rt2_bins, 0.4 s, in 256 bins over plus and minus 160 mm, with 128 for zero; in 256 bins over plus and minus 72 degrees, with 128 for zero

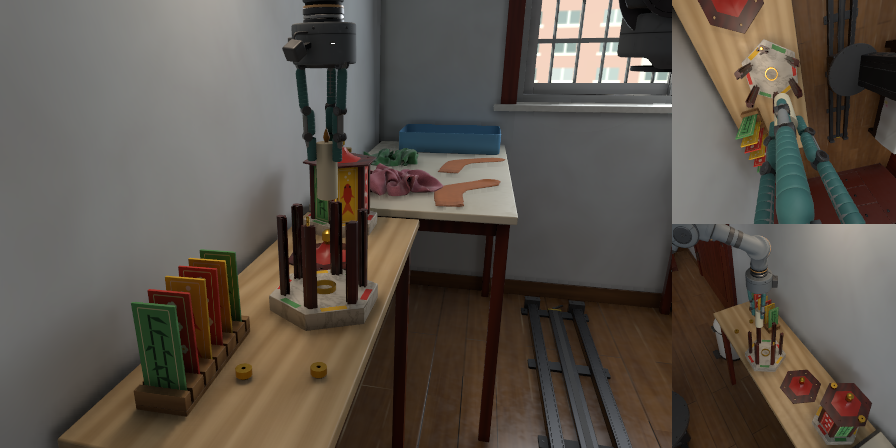R 646 -213 1058, 0 0 -100, -86 -50 0, 33. Base. Camera 397 611 1214, 26 -91 -31, -96 -27 -1

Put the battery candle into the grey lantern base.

0 138 108 67 128 128 128 200 128 128 128
